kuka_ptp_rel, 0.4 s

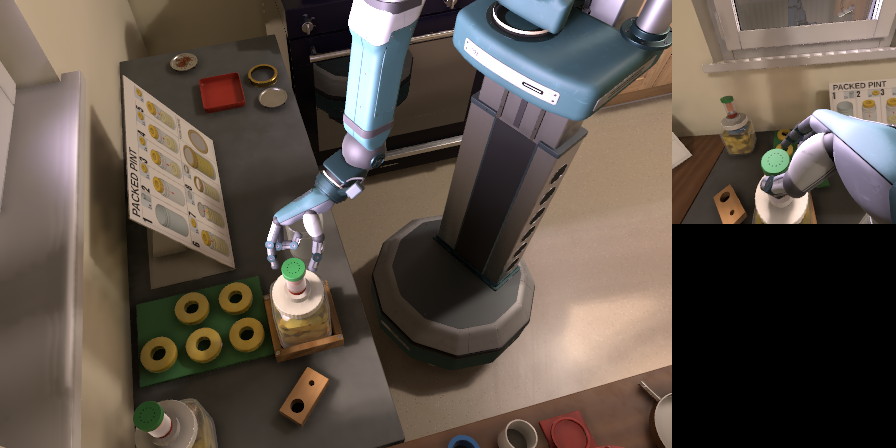R joints 2 56 117 -49 59, 631 14 1026, 50 50 -71, 70 -71 0, 33, tips 16 13 124, 15 80 126, 6 43 71. Torso joints 870. Base. Camera 868 432 1828, -36 -44 -82, -76 65 -2

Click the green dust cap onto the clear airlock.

PTP_REL {A1 1.60, A2 -7.70, A3 6.28, A4 1.40, A5 0.10}
GRIP(46.6)
SET_thumb({thumb_x -0.2, thumb_y -7.2, thumb_z 0.0})
SET_index({index_x -0.4, index_y 7.3, index_z 0.0})
SET_middle({middle_x 0.0, middle_y 0.4, middle_z 1.8})
